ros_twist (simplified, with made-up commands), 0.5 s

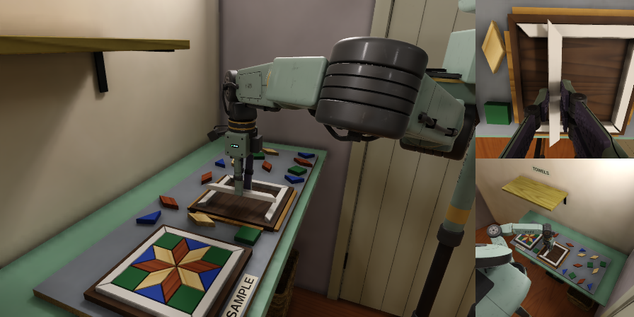R 615 57 829, 0 0 -100, 2 -100 0, 16. Base. Camera 371 670 1164, 36 -86 -37, -92 -39 2

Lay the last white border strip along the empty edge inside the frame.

twist: {linear: {x: 0.000, y: 0.085, z: -0.017}, angular: {x: 0.00, y: -0.01, z: -0.03}}
gripper: {position: 0.009}
cmd_vel: {linear: {x: 0.000, y: 0.000}, angular: {z: 0.000}}
